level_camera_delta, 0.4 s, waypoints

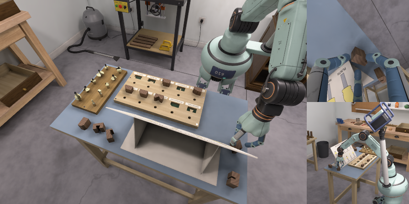R 341 570 245, -7 99 -14, -7 -15 -99, 43, tips 0 -29 147, 25 15 147, -26 15 147. Base. Camera 612, -1 79 61, 100 1 0

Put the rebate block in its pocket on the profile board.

R501525500500499501490t500511500i495497500m509495500 B500500500
